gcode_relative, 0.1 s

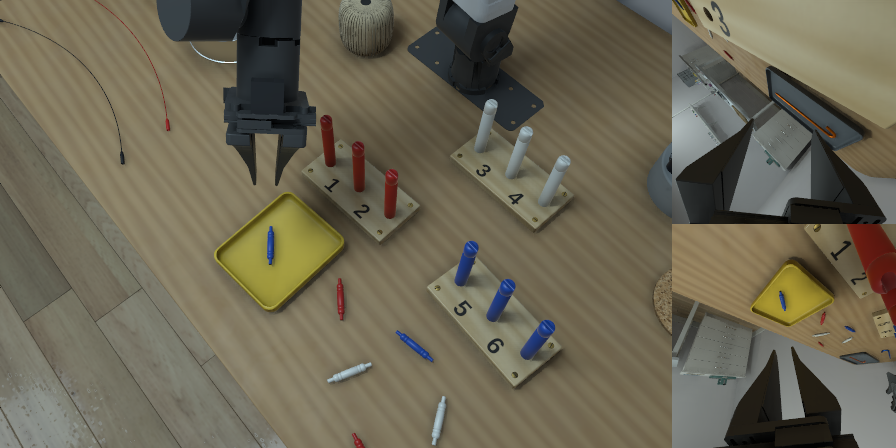R 402 -293 917, 49 41 -77, -78 61 -16, 20. L 372 315 903, 58 -54 -61, 11 80 -59, 75. Camera 550 40 1457, -27 -39 -88, -76 64 -5

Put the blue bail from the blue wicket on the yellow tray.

M2
